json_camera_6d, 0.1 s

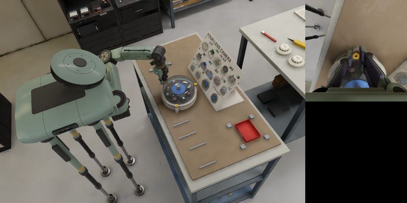R 70 -135 1622, 14 59 80, 67 -65 36, 18. Base. Camera 1312, -14 -59 -80
{"arm": {"position": [0.070, -0.135, 1.622], "rotation": [-0.730, -0.480, 0.486, 0.668, -0.652, 0.360], "gripper": 0.018}, "base": [0.000, 0.000, 0.000]}

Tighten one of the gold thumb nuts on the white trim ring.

{"arm": {"position": [0.070, -0.135, 1.622], "rotation": [-0.731, -0.479, 0.486, 0.667, -0.652, 0.361], "gripper": 0.033}, "base": [0.000, 0.000, 0.000]}
